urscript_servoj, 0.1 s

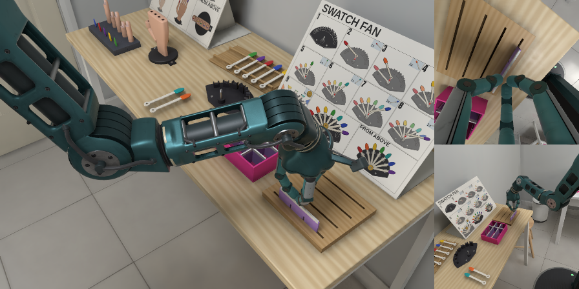R joints 45 18 83 20 -66 149, 430 -306 864, 0 0 -100, -96 29 0, 5, tips 0 -16 152, 8 4 153, -7 4 152. Torso joints 758. Base. Camera -47 -508 1474, 55 47 -69, 62 -78 -4
servoj([0.7922, 0.3102, 1.4550, 0.3427, -1.1507, 2.6030])
rq_move(246)
set_thumb([0.000, -0.016, 0.152])
set_index([0.008, 0.004, 0.153])
set_middle([-0.007, 0.004, 0.152])
set_torso([0.758])
set_base([0.000, 0.000, 0.0000])

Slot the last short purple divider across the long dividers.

servoj([0.7906, 0.3094, 1.4487, 0.3436, -1.1441, 2.5996])
rq_move(245)
set_index([0.010, 0.005, 0.153])
set_middle([-0.010, 0.005, 0.152])
